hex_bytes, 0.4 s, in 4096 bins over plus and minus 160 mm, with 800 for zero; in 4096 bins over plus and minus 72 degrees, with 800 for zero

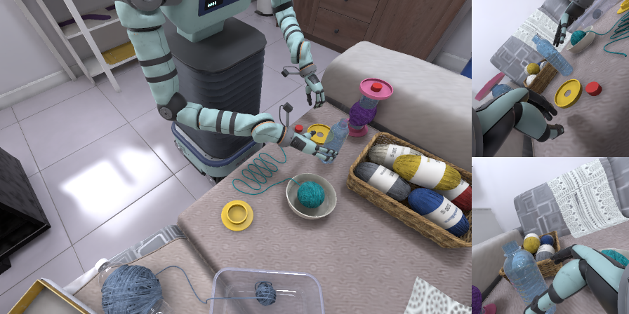R 251 558 450, 81 42 41, 45 0 -89, 81, tips 13 -10 103, 18 89 104, 3 90 105. L 283 619 698, 11 98 -19, -51 22 83, 18, tips 13 -24 105, 18 -54 105, 3 -54 105. Camera 677, -3 81 59, 100 4 0

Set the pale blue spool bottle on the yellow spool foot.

7EA80AAED8007F180010880385F8187FF7B48118007C080097763392A7FD815857C8F800800800800800800800800800
